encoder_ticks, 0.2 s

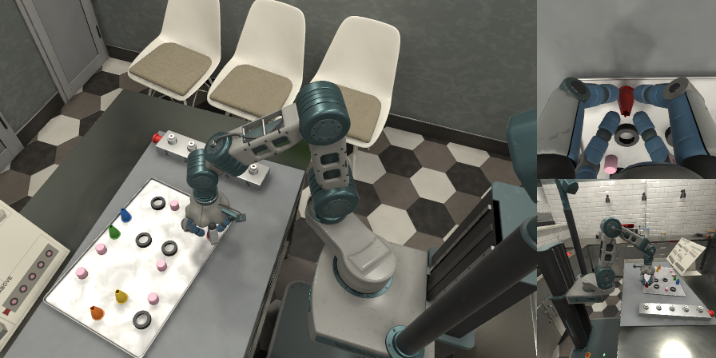R joints 39 -60 8 123 0 50 -12, 479 11 54, 0 0 -100, 83 55 0, 32, tips 0 -26 158, 25 0 157, 0 25 157, -25 0 157. Torso joints 583. Base. Camera 228 496 993, 13 -59 -79, -96 -28 5
2487,1364,2134,3446,2047,2614,1912,32,0,-26,158,25,0,157,0,25,157,-25,0,157,583,0,0,2048

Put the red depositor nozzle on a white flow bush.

2498,1350,2162,3455,2047,2574,1914,21,0,-20,157,20,0,157,0,20,157,-21,0,157,582,0,0,2048
